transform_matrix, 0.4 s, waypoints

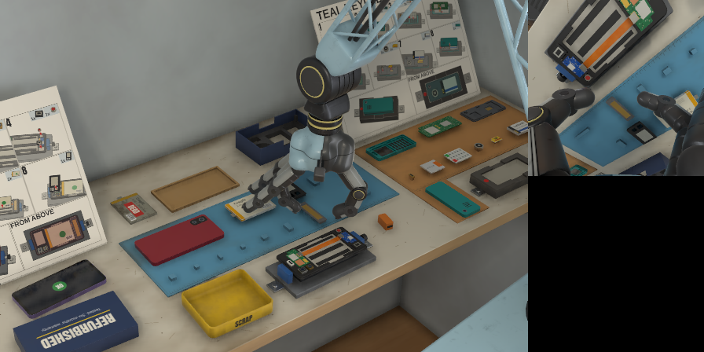R 594 -14 917, 1 2 -100, 78 63 2, 57, tips 0 -41 164, 30 122 159, 0 39 167, -30 122 160. Camera -302 940 1872, 61 -56 -56, -67 -74 1
matrix: -0.625 0.780 0.012 0.594 0.780 0.625 0.022 -0.014 0.010 0.023 -1.000 0.917; gripper: 0.057; thumb: 0.000 -0.041 0.164; index: 0.030 0.122 0.159; middle: 0.000 0.039 0.167; ring: -0.030 0.122 0.160

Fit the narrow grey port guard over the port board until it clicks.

matrix: -0.129 0.991 0.026 0.630 0.992 0.129 0.007 -0.042 0.004 0.027 -1.000 0.911; gripper: 0.058; thumb: 0.000 -0.042 0.165; index: 0.030 0.126 0.156; middle: 0.000 0.039 0.168; ring: -0.030 0.124 0.157
